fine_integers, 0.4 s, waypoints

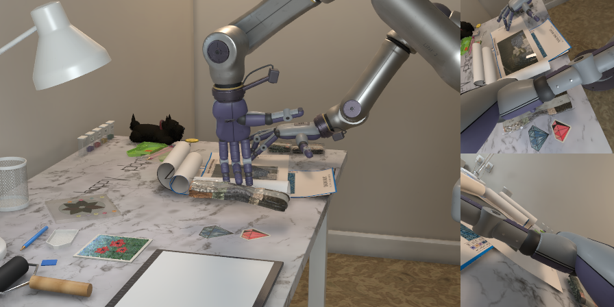R 640 167 725, 32 29 -90, 69 58 43, 100, tips 134 1 35, 29 117 136, 5 117 137, -21 151 116. L 373 549 846, -46 29 -84, -62 57 54, 82, tips 134 0 35, 28 -115 137, 5 -83 138, -18 -116 134. Camera -645 1591 1284, 69 -68 -26, -70 -71 0
64007,16709,72468,12158,26347,6082,9960,13406,99,3484,2862,11701,13650,550,11718,13697,-2115,15067,11621,37300,54938,84554,11408,-25005,-6779,8210,13399,-50,3467,2841,-11498,13723,550,-8321,13827,-1768,-11643,13395

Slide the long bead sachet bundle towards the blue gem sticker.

63862,16641,71894,12238,26492,5799,9633,13406,96,3477,2817,11516,13735,550,11195,13935,-2094,15054,11633,37321,54947,84562,11411,-25010,-6775,8159,13397,-37,3464,2839,-11514,13704,550,-8244,13804,-1714,-11555,13396
